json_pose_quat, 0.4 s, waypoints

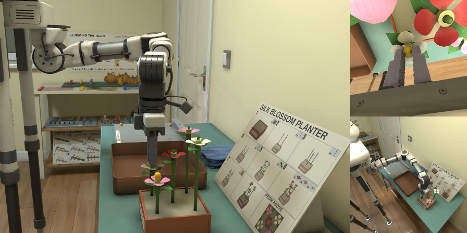R 535 -442 165, 0 0 -100, 1 -100 0, 13. Base. Camera 434 -1248 466, 19 95 -23, 98 -19 2
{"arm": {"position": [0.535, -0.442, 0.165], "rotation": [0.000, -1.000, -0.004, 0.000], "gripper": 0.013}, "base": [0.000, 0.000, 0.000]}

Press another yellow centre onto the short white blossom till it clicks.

{"arm": {"position": [0.535, -0.442, 0.168], "rotation": [0.001, -1.000, -0.004, 0.000], "gripper": 0.007}}
